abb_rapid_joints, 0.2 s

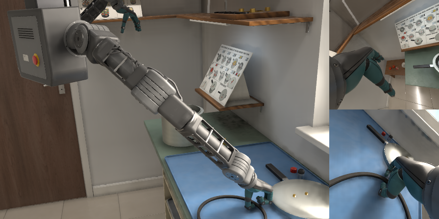R joints -10 69 -33 56 -29 11 113, 334 -710 0, 0 0 -100, 96 -27 0, 12, tips 17 28 106, 18 66 107, 6 43 74, -10 40 66. L joints 72 46 -39 103 57 -102 37, 579 264 563, 0 0 -100, -100 0 0, 96, tips 15 12 123, 21 -106 124, 4 -106 125, -13 -107 122. Torso joints 564. Base. Camera -531 -1239 687, 63 71 -31, 74 -67 -6
T_ROB_R: MoveAbsJ [-10.2,68.9,-33.2,56.3,-29.1,11.5,112.6], vmax, fine, tool0;
T_ROB_R: g_MoveTo 12.2;
T_ROB_R: Set_thumb [17.2,27.6,106.3];
T_ROB_R: Set_index [17.6,66.2,107.3];
T_ROB_R: Set_middle [6.1,43.3,74.4];
T_ROB_R: Set_ring [-9.9,40.3,65.9];
T_ROB_L: MoveAbsJ [72.4,46.2,-39.3,103.4,57.1,-101.8,37.3], vmax, fine, tool0;
T_ROB_L: g_MoveTo 96.0;
T_ROB_L: Set_thumb [15.0,12.0,123.1];
T_ROB_L: Set_index [21.1,-105.6,124.2];
T_ROB_L: Set_middle [4.0,-106.2,125.3];
T_ROB_L: Set_ring [-12.6,-106.9,121.5];
Set_torso [563.8];
Set_base [0.0,0.0,0.0];

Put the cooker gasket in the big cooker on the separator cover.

T_ROB_R: MoveAbsJ [-10.9,68.6,-32.0,56.3,-30.8,11.6,113.6], vmax, fine, tool0;
T_ROB_R: g_MoveTo 12.4;
T_ROB_R: Set_thumb [17.2,27.1,106.4];
T_ROB_R: Set_index [16.8,66.1,107.6];
T_ROB_R: Set_middle [6.0,43.5,73.8];
T_ROB_R: Set_ring [-9.9,40.3,66.0];
Set_base [-0.2,0.1,0.0];
